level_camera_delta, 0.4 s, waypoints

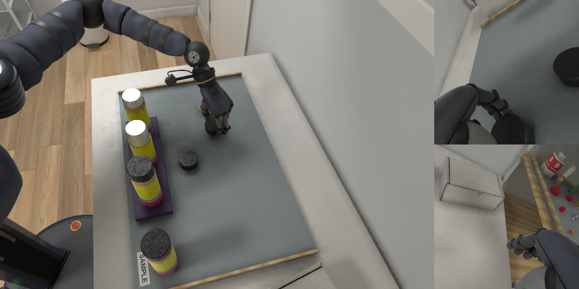R -157 519 -69, 0 100 0, 98 0 -22, 96, tips 15 -12 123, 21 106 124, 4 106 125, -13 107 122, -28 104 102. L 5 720 570, 0 100 1, -60 -1 80, 53, tips 15 -13 124, 24 -80 125, 6 -81 125, -10 -41 60, -21 -40 54. Base. Camera 772, 2 83 56, 100 -2 0

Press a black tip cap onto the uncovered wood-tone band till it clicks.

R499500500 L454416496499511500486t501487499i499507499m500506499r500499497l500500498 B500500500
